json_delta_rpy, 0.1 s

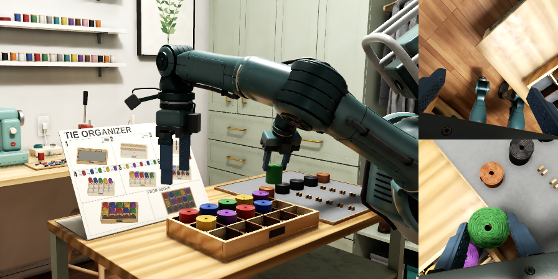R 383 -395 137, 19 -39 -90, -90 -44 0, 50. L 533 183 241, 0 0 -100, 0 -100 0, 110. Base. Camera 289 1025 443, 21 -97 -16, -98 -21 2

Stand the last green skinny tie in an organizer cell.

{"right": {"position": {"x": -3.2, "y": 20.7, "z": -0.3}, "rotation": {"roll": 0.2, "pitch": 0.5, "yaw": -3.2}, "grip": 0.41}}
